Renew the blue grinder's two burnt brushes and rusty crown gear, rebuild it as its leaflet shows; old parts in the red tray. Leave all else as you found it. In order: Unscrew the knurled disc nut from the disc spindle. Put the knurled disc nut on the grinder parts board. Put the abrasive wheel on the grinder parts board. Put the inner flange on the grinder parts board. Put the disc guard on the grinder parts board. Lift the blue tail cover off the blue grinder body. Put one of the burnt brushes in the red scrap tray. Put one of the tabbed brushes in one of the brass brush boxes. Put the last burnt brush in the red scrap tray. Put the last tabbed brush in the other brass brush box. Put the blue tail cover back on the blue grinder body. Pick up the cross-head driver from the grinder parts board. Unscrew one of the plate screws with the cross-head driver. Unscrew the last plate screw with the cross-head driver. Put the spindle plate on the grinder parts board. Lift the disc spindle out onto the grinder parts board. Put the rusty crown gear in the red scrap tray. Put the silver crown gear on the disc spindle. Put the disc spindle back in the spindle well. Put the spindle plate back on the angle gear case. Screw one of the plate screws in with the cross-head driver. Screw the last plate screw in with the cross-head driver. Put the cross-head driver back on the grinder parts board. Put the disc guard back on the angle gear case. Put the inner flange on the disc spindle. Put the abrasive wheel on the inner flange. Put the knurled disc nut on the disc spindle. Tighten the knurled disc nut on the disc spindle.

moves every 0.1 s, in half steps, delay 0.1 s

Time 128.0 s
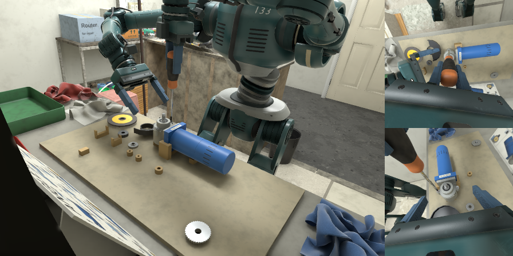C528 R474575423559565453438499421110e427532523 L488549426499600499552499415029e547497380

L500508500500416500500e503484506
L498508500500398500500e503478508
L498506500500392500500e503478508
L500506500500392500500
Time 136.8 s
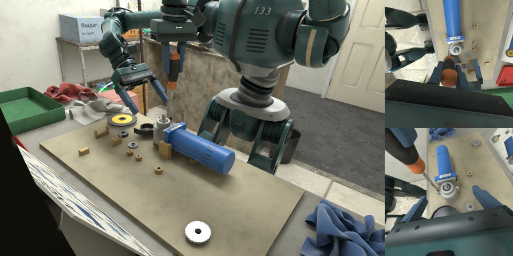C528 R474575423559565453438499421110e427532523 L488549425499600500419500441029e553463405

L500506500500496500500
hold
L500504500
L500496500
L500488500500506500500
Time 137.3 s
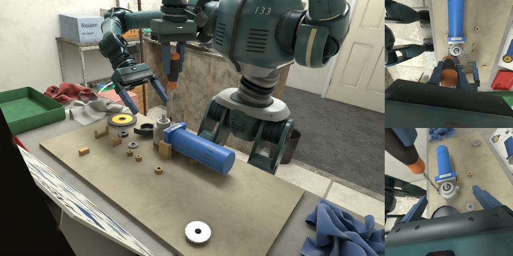C528 R474575423559565453438499421110e427532523 L488549425499600500420500440029e553462406

L500488500500544500500
L498494500500584500500
L498500498500602500500
L498500498500606500500
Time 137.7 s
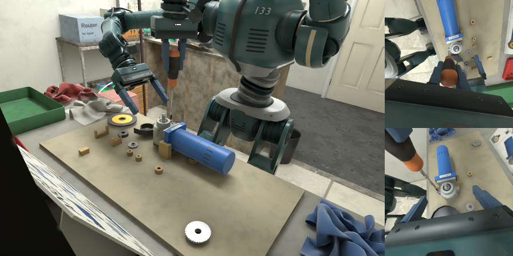C528 R474575423559565453438499421110e427532523 L487547425500600501402500478029e553466400

L500500500500604500500
L500500500500606500500
L500500502502606500500
L500500502502604500500
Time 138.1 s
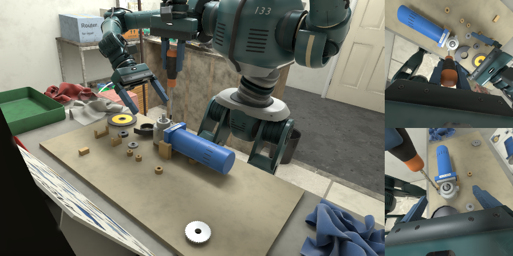C528 R474575423559565453438499421110e427532523 L487547425500600501417500555029e552474392

L498500500500604500500e495528479
L498500500500606500500
L500500502500606500500
L502502502500606500500
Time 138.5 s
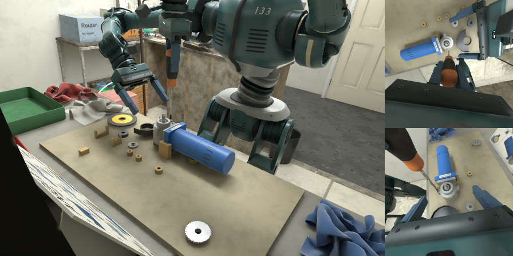C528 R474575423559565453438499421110e427532523 L487547425501600501481500598029e550481387

L502500502500606500500
L500500500500606500500e496524486
L500500500500604500500
L500500502502604500500
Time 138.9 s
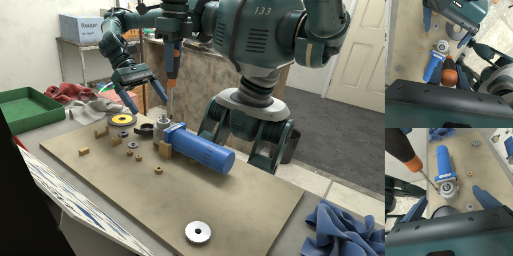C528 R474575423559565453438499421110e427532523 L487547426501600500558500581029e549487384

L500500502502606500500
L500498500500606500500
L502500500500606500500e495518495
L502500500500606500500
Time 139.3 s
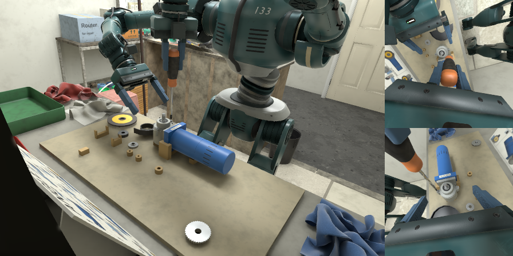C528 R474575423559565453438499421110e427532523 L487547426501600499599499515029e548492381

L502500500500606500500
L500500500500606500500
L500500500500606500500
L500500502500598500500
